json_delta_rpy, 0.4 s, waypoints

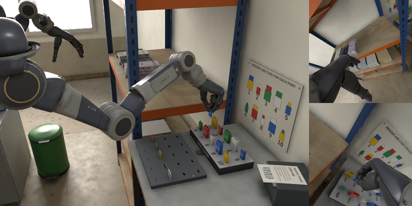R 708 -136 116, 6 -2 -100, 96 -28 6, 0, tips 15 40 124, 24 52 125, 6 52 125, -10 41 56, -22 41 51. L 327 355 259, 0 0 -100, -100 0 0, 96, tips 15 12 123, 21 -106 124, 4 -106 125, -13 -107 122, -28 -104 102. Base. Camera 66 -790 583, 46 77 -44, 85 -52 -2

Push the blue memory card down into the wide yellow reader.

{"right": {"position": {"x": 34.6, "y": 9.1, "z": -12.0}, "rotation": {"roll": 0.2, "pitch": -0.9, "yaw": 0.0}, "thumb": {"thumb_x": 1.1, "thumb_y": 12.9, "thumb_z": -4.9}, "index": {"index_x": -1.7, "index_y": -6.4, "index_z": -2.6}, "middle": {"middle_x": -0.4, "middle_y": -6.8, "middle_z": -3.3}, "ring": {"ring_x": 0.0, "ring_y": 1.9, "ring_z": -0.9}, "little": {"little_x": 0.4, "little_y": 0.0, "little_z": 0.1}}, "left": {"position": {"x": 0.0, "y": -0.2, "z": 0.1}, "rotation": {"roll": 0.0, "pitch": 0.1, "yaw": 0.0}}, "base": {"forward": 0.0, "left": 0.1, "turn_left": 0.0}}
